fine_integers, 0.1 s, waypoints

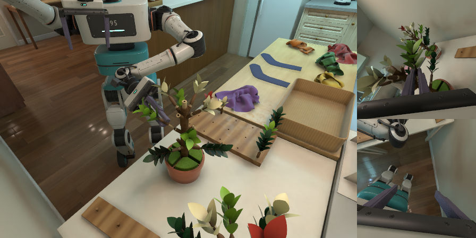R 285 -75 428, -9 -17 -98, 36 -92 12, 128. L 619 198 277, 81 53 -24, 24 -68 -69, 11. Base. Camera 1103 203 694, -76 7 -65, 11 99 -2
28502,-7524,42825,29372,5401,-1807,12800,61906,19765,27715,-19932,2084,-12119,1084,0,0,0

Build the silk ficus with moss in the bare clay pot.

28577,-7581,42818,29480,5361,-1708,12800,62104,19924,27761,-19949,2090,-12141,0,-30,-1,-1
